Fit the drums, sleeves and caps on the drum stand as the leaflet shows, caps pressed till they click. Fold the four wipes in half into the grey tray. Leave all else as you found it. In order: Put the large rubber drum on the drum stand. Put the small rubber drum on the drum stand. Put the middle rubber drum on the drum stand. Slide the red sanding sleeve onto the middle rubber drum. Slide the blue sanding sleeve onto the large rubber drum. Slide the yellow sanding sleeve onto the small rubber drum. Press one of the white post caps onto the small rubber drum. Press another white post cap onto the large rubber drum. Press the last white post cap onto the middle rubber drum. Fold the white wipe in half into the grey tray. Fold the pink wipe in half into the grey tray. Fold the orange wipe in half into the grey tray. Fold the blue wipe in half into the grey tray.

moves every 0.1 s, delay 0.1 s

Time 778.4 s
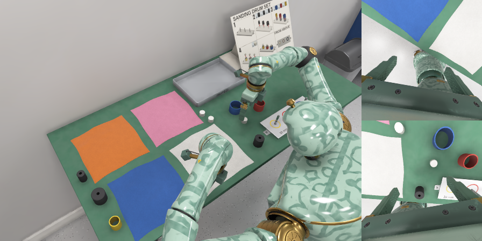C550 R571702442500600500559500581110e628665482 L524701356499600500558500581110e498658290

hold
B500502499
B501508497
R500499499 L500500499 B503516494
B505524491
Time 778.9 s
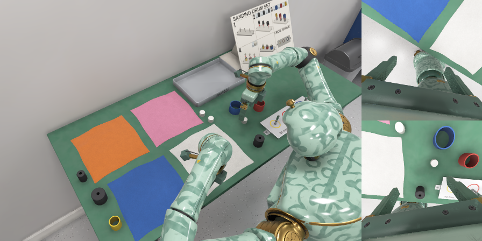C550 R570702441500600500559500580110e627665480 L522701355499600500559501581110e496658289

B506532488
B507540485
L500499499 B509547483
B510553481
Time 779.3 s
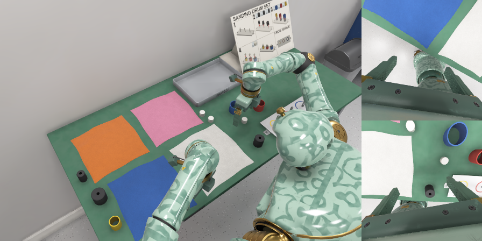C550 R562702432500600500563500578110e621665469 L511701348499600500562501578110e482658283

B511558479
B512562477
B513566475
B513569474
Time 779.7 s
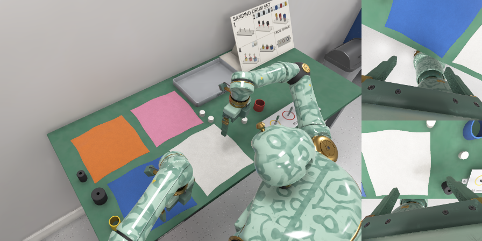C550 R549702419500600500568500574110e611665451 L493701338499600500568500574110e459658276

B514571474
B514572474
B514572473
B514571474
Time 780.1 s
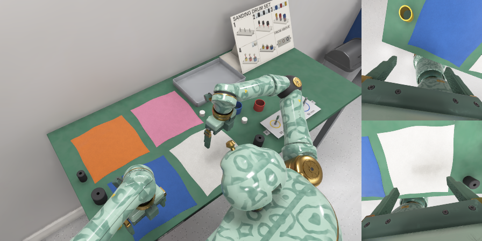C550 R532702404500600500573500568110e597665432 L470701328499600500573500568110e432658269

B513568475
B512565476
B512561477
B511556479
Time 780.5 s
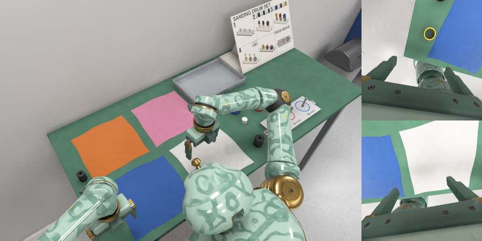C550 R517702392500600500578500563110e583665415 L449701321499600500578500563110e407658264

B510551482
B508544484
B507537486
B505530489
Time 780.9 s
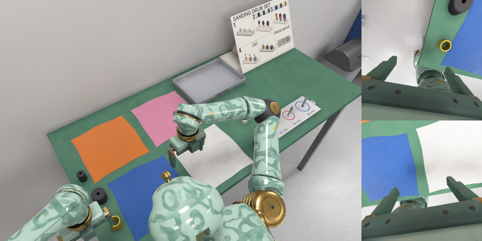C550 R505702384500600500581500559110e572665404 L434701317499600500581500559110e389658262

B504522492
B502513495
hold
R502500500
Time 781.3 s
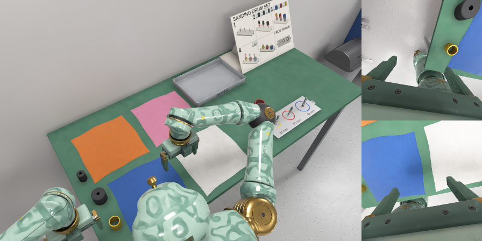C550 R501702382500600500582500557110e569665401 L429701316499600500582500558110e383658262

hold
hold
hold
hold
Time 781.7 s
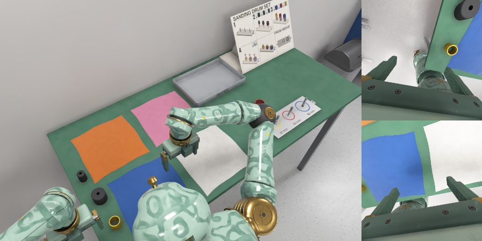C550 R501702382500600500582500558110e569665401 L429701316499600500582500558110e383658262

L499500505
L496501511500500500492
L493501521
L490502530500500500490
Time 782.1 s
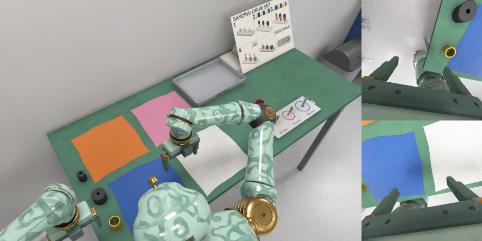C550 R501702382500600500582500558110e569665401 L428702320499600500582500558102e384659265

L488503538
L486503544501500500491
L485503547
L484503548501500500491
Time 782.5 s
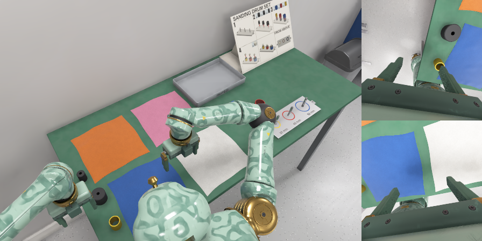C550 R501702382500600500582500558110e569665401 L423703336500600500582500558084e385660274

L484503548e509510536
L485503548501500501492
L485503548501500501500
L484504547501500501492
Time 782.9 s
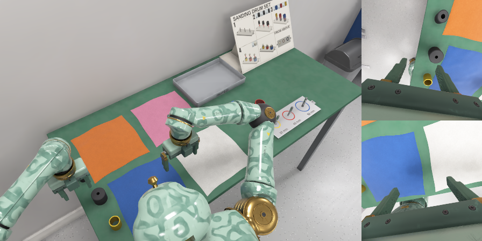C550 R501702382500600500582500558110e569665401 L415704358500600499582500558067e390664293

L484508546
L486513544501500500497
L489519537
L492522527
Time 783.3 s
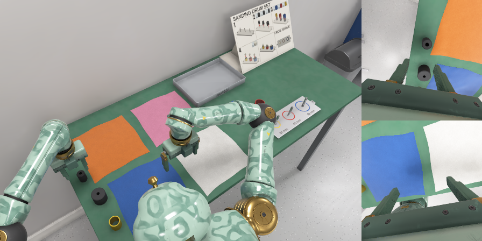C550 R501702382500600500582500558110e569665401 L409710376501600499582500558056e398669307

L495518518
L497512511
L498505505
L499501501501500501500
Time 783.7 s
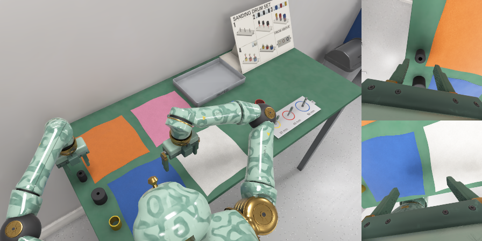C550 R501702382500600500582500558110e569665401 L407716382500600499582500558056e401673311

hold
hold
hold
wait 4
L500503499
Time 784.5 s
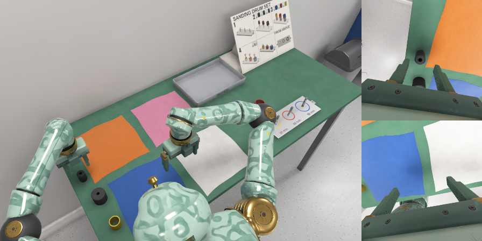C550 R501702382500600500582500558110e569665401 L407716382500600500582500558056e400673311

L499509498500500500497
L498516498
L498520498500500500495
L499522498
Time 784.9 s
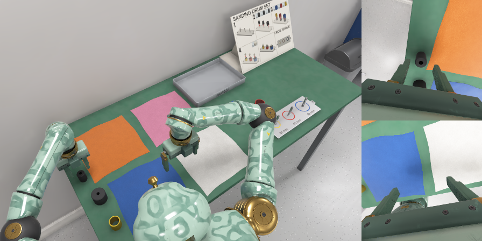C550 R501702382500600500582500558110e569665401 L407722381500600500582500558048e399677310

L500521499
L500517499
L500512499
L501506499
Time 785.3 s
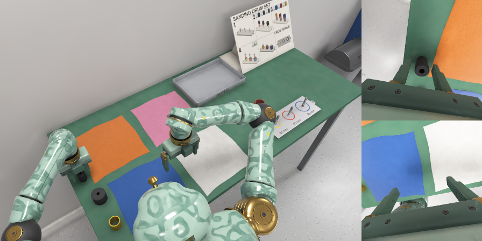C550 R501702382500600500582500558110e569665401 L406729381500600499582500558048e398681310

L501502500501500500497
hold
L500499499
hold
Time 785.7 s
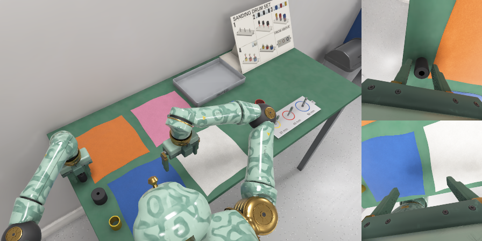C550 R501702382500600500582500558110e569665401 L407730381500600500582500558045e397682309

hold
hold
L500499500500500500460
L500499500500500500460
L501499499500500500471
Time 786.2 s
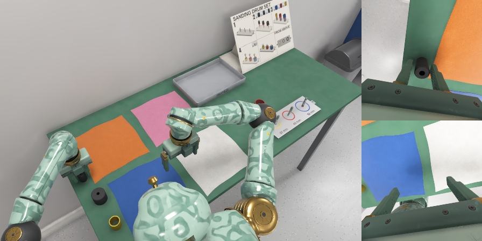C550 R501702382500600500582500558110e569665401 L406730381500600500582500558028e397682309

L501499499
hold
hold
R495499497 L500496500
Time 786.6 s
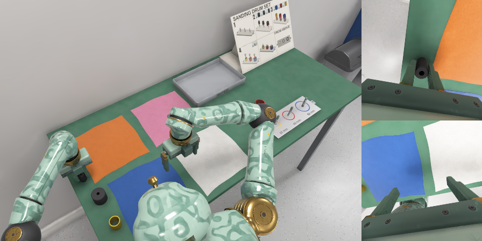C550 R501702382500600500582500558110e569665401 L407730381500600500582500558026e397682309

R489499495 L500491499
R484500493 L500484499
R481500491 L500478499
R479499491 L501471499
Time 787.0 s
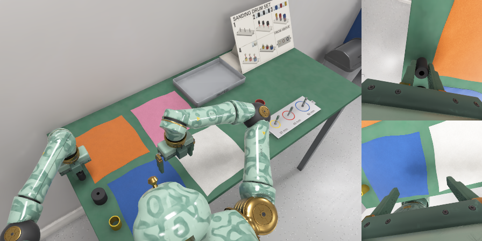C550 R495702380500600500582500558110e562664402 L407724381500600500582500558026e398678309

R479499491 L500466497
R479499491 L497465489
R479500491 L495469479
R478500491 L493479469
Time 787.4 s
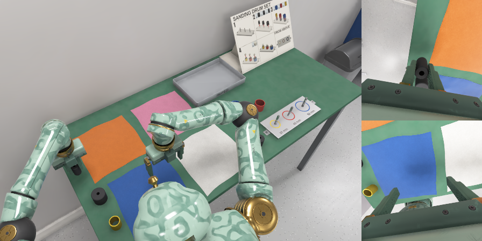C550 R486702376500600500582500558110e552663401 L405711377500600501582500558026e397670306

R478500491500500500497 L491489463e478496468
R477500491 L490494461
R473500491500500501493 L489496460
R466501490 L490496459
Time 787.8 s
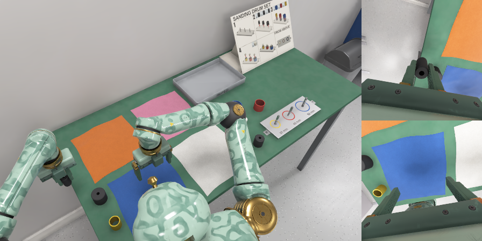C550 R476702373501600500582500557100e541662400 L401707361500600501582500558026e388668291

R458502488500500501492 L490497459
R453503487 L490497460
R451504487500500500493 L490497460
R451504487 L490496460
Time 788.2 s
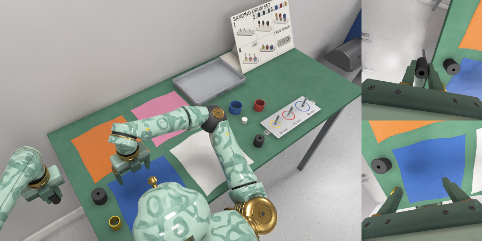C550 R457704368501600499582500557085e523661394 L397706345500600501582500558026e382668275

R451504487501500501493e456504476 L490497460
R452507487 L491497461
R454512488 L491497463
R462518492 L492497468
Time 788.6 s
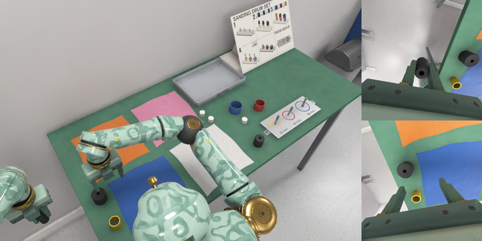C550 R436707362501600500582499557078e505663382 L393705329500600501582500558026e380669260

R472523495500499501497 L494498474
R482520498 L496498483
R489513499500500501500 L498499489499500500500
R495506499 L500499494
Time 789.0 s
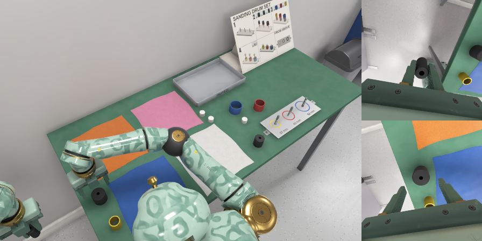C550 R427715361501600500582500558075e497668377 L391704321500600500582500558026e380670252

hold
R501500500
hold
R501500500
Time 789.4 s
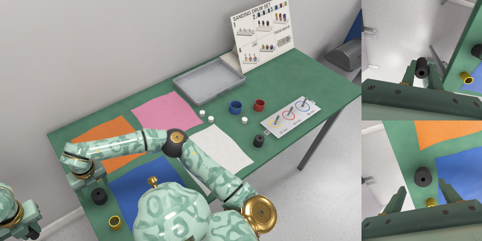C550 R427716361500600500582500558075e497668377 L391704320500600500582500558026e380670252

R501504500
R502509501
R502516502
R502521502500500500494
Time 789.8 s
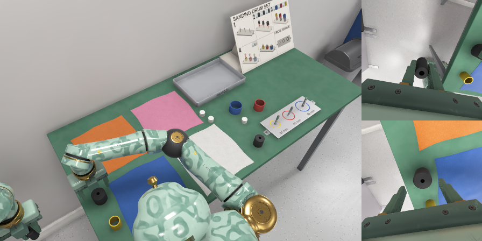C550 R428720361500600500582500558075e498671378 L391704320500600500582500558026e380670252

R502522501
R501521500500500500491
R501517500
R501513499
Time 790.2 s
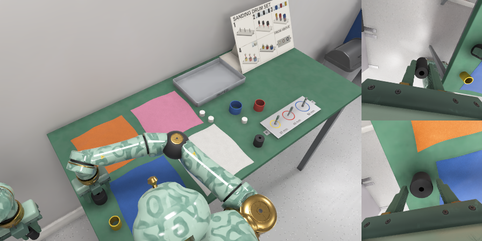C550 R428729362500600500582500558066e498676380 L391704320500600500582500558026e380670252

R500506500
hold
hold
R501499499
R501499499500500501460
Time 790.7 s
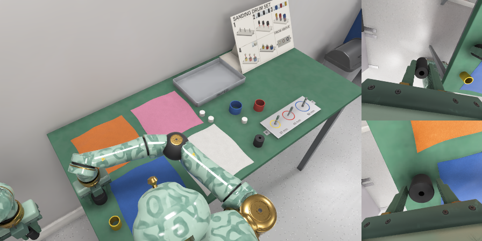C550 R428731362500600500582500558066e498677380 L391704320500600500582500558026e380670252

R501499499500500501460
R501500500500500500460
R500500500500500500490
R500500500500500500490
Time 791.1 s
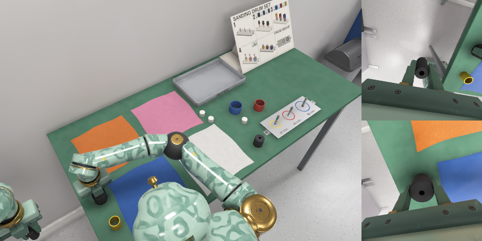C550 R428730362499600500582501558047e498677381 L391704320500600500582500558026e380670252

R500500500500500500490
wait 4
R500495500 L502499500
R501487500 L505499501
R501476499 L507499501
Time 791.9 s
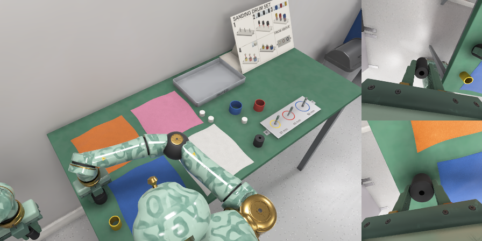C550 R428728362500600500582500558047e498676380 L392704320500600500582500558026e380670252

R502466499e501484496 L507499501
R507459501 L507499501
R515457504 L507500502
R529468509500502499500 L508499502
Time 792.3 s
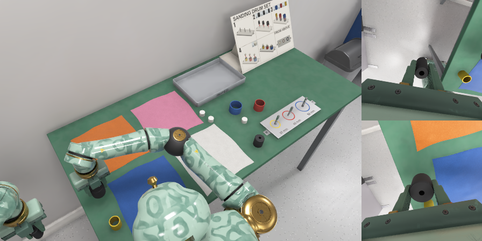C550 R431713363499600500582501558047e501667380 L395704321500600500582500558026e380669253

R540481513500503499500 L507499502
R547491516500504500500 L507499502
R549496516500504499500 L507499501
R550499516500504499500 L508499501
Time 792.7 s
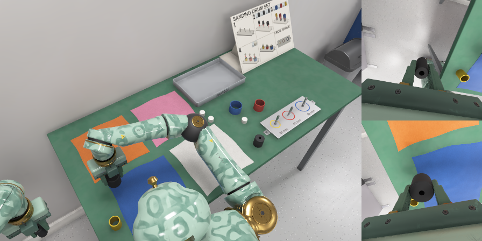C550 R449707369499600500584501553047e517664391 L397704322500600500582500558026e380668254

R550499516500504499500e545505523 L508500502
R550499516500504499500 L511500503
R550499516500503499500 L516500505
R550499516500503499500 L521499506e501497514
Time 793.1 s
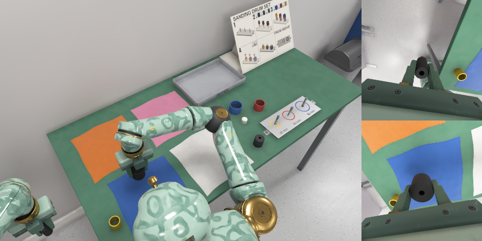C550 R469707376499600500587501549047e536665400 L402704324500600500582500558026e380667257

R550499516500504499500 L526499508
R549499516499504499500 L531500510
R549499515499503499500 L534500512
R550499516500503499500 L536500512
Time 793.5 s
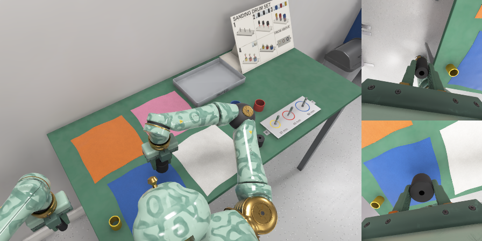C550 R490707383499600500589501545047e558667403 L414704328499600500582500558026e382664265

R549499516500504499500 L536501511
R549499515500504499500 L535501511
R549499515500504499500 L535500512
R549499516500504499500 L534500511
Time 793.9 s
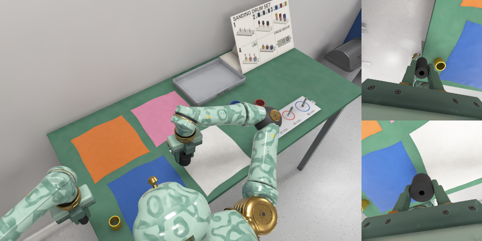C550 R510706390499600500592501540047e580669399 L429705333499600500582500558026e385660277

R548498516500503500500 L531500510e510495525
R543499514500503500500 L526500508e510496522
R537499511500503499500 L520500506e510497519
R527499508 L514500504
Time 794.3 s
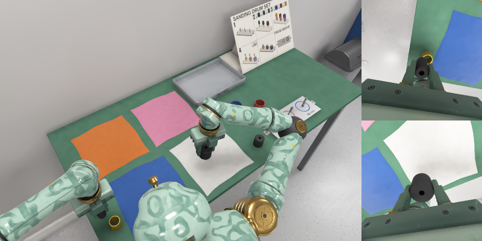C550 R528706396499600500593501536047e597673391 L440705337499600500582500558026e390657286

R517499505 L509500503
R508500502
hold
hold
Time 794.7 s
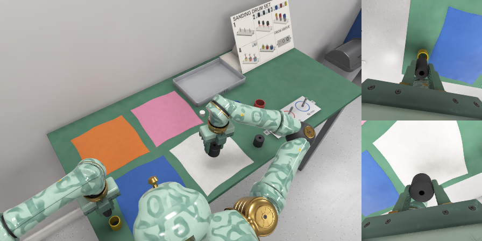C550 R532706397500600500594500535046e601674389 L442705338500600501582500558026e391657288

hold
hold
B500497500
B500492500
L502499500 B500485500
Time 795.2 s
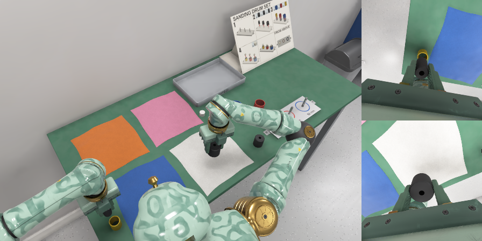C550 R533706397500600500594500535046e601674390 L443705338500600501582500558026e391657288

B500478500
B500472500
B500466500
R501499500 B499460500
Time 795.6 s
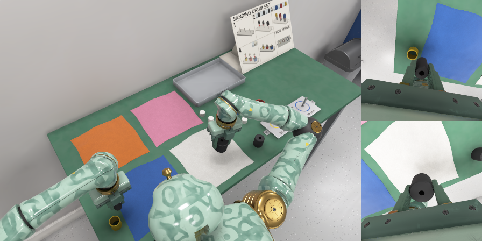C550 R543706404500600500594500535046e611674397 L453705345500600501582500558026e401657296

B499455501
B500451501
B500447500
L500500500499500500500 B499442500
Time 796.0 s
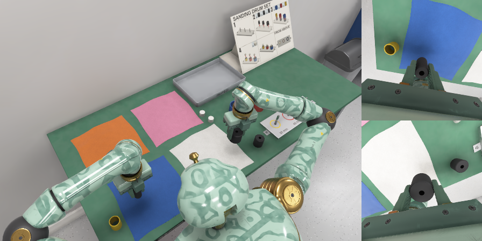C550 R559706416500600500594500535046e628674408 L470705357500600501582500558026e418657307

B499439500
B500437500
B500435500
B499433500
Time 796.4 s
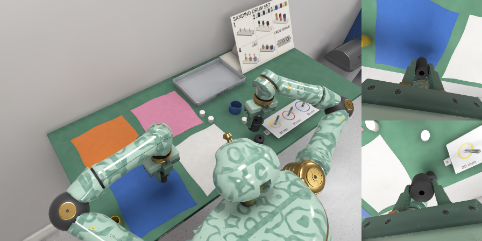C550 R581706431500600500594500535046e649674423 L491705372500600500582500558026e440657322

B499433500
B499433500
B500434501
B500435501
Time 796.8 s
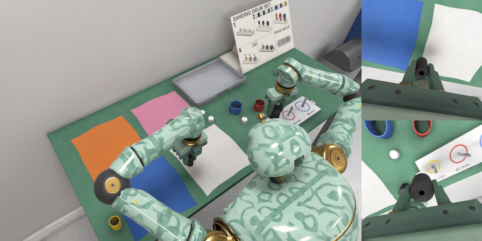C550 R602706445500600500594500535046e667674435 L512705386500600500582500558026e457657334

B499437500
B499440500
B500443500
B500447500
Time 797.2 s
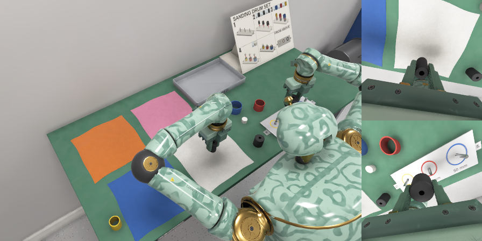C550 R626706462500600500594500535046e694674454 L536705402500600500582500558026e484657353

B499451500
B499456500
B500462500
B500467500
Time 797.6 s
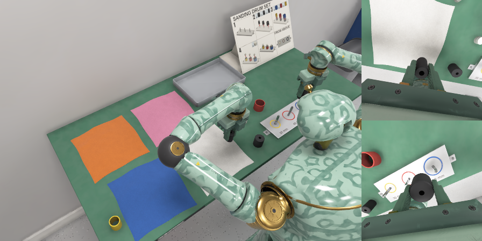C550 R641706473500600500594500535046e709674465 L551705413500600500582500558026e500657363

B500473500
B500479500
B500486500
B500492500
